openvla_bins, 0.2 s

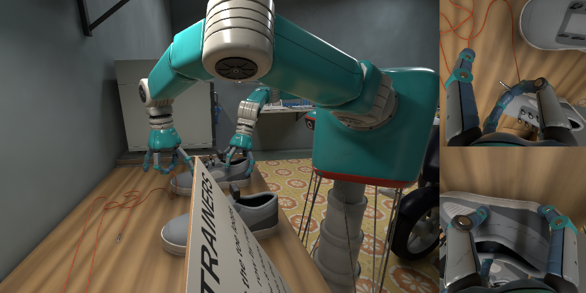R 55 82 758, -23 97 -1, 81 18 -56, 91, tips 0 -57 123, 59 0 124, 0 48 123, -54 0 123. L -139 71 586, 6 95 31, 36 -31 88, 0, tips 0 6 111, 79 0 120, 0 -7 111, -80 0 119. Base. Camera 364, -3 -95 -30

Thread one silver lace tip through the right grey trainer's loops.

128 128 128 128 128 128 155 128 128 128 128 128 128 128 128 128 128 128 128 133 125 143 140 198 133 0 128 127 127 127 128 128 128 129 126 129 128 129 128 128 128
